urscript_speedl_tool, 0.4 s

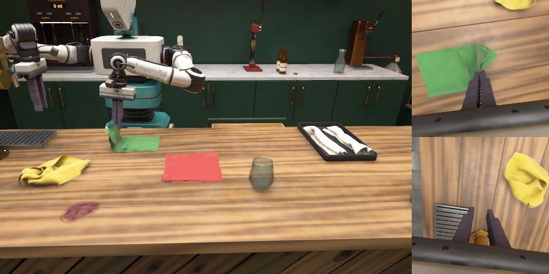R -609 351 1071, 0 100 0, 4 0 -100, 29. L -358 457 1147, -12 99 -1, -99 -12 -5, 3. Base. Camera 1463, 0 40 91, 100 -1 0

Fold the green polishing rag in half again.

speedl(in_tool([0.000, 0.000, 0.000, 0.00, 0.00, 0.00]), a=5) # right
rq_move(198) # right
speedl(in_tool([0.000, -0.082, -0.019, -0.14, -0.01, 0.00]), a=5) # left
rq_move(252) # left
set_base([0.000, 0.000, 0.000])
